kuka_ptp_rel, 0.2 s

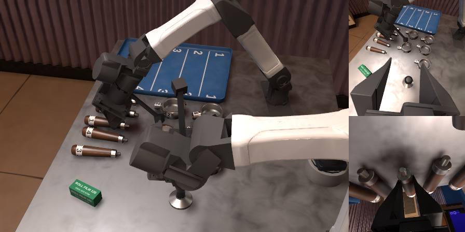R joints 15 37 83 30 102 21, 555 -187 14, 53 -7 -85, 16 99 2, 24. L joints 9 3 98 54 36 110, 387 85 258, 12 -83 -54, -99 -5 -14, 62. Camera 404 690 819, -2 -75 -66, -100 2 0

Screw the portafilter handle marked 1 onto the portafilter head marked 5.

R: PTP_REL {A1 0.00, A2 -0.01, A3 -0.33, A4 1.00, A5 0.00, A6 0.00}
R: GRIP(13.9)
